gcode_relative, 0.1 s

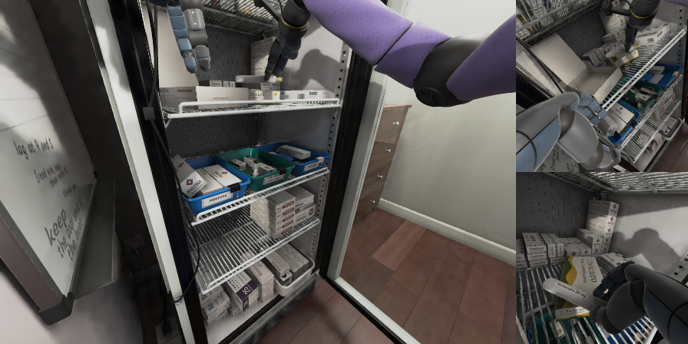R 683 -418 1069, 44 21 -87, 52 -85 6, 14, tips 17 25 105, 26 54 106, 7 54 106. L 506 -154 1067, -4 -18 -98, -97 24 -1, 49, tips 16 -8 106, 26 -72 107, 7 -72 107. Camera 242 -56 1023, 74 -54 -40, -59 -81 0

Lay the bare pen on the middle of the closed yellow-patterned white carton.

T1 G91 G1 X16.7 Y-9.8 Z-1.7 A-0.7 B0.1 C-3.6 S0.0
T2 G91 G1 X0.0 Y0.0 Z0.0 A0.0 B0.0 C0.0 S49.1
